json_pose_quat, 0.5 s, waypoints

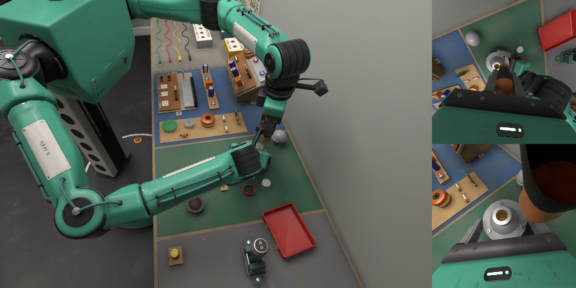R 673 -89 852, 1 70 -72, 100 -2 -1, 98. L 708 -107 1006, 0 1 -100, 0 -100 -1, 29. Base. Camera 709 -579 1497, -19 59 -78, 95 32 0
{"right": {"position": [0.673, -0.089, 0.852], "rotation": [0.265, -0.663, -0.647, -0.267], "gripper": 0.098}, "left": {"position": [0.708, -0.107, 1.006], "rotation": [0.003, -1.000, 0.000, -0.001], "gripper": 0.029}, "base": [0.000, 0.000, 0.000]}

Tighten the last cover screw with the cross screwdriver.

{"right": {"position": [0.673, -0.088, 0.853], "rotation": [0.267, -0.663, -0.646, -0.269], "gripper": 0.088}, "left": {"position": [0.709, -0.107, 1.004], "rotation": [0.000, -0.824, 0.567, 0.003], "gripper": 0.000}}
